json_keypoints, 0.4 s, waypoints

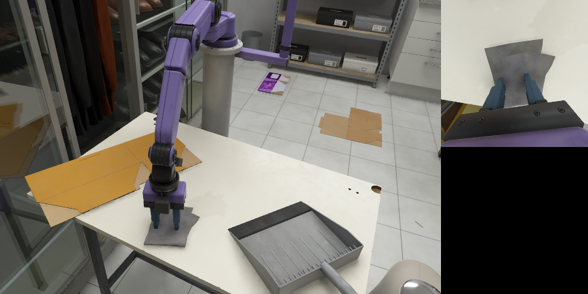R 612 105 14, 0 0 -100, -32 95 0, 41. Camera 1128 413 677, -77 -26 -58, -36 93 5
{"arm": {"points": [611.8, 104.8, 134.0, 622.1, 76.0, 14.0, 602.3, 134.2, 14.1]}}

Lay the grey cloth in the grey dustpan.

{"arm": {"points": [596.0, 61.8, 131.1, 605.9, 32.7, 11.1, 586.2, 91.1, 11.1]}}
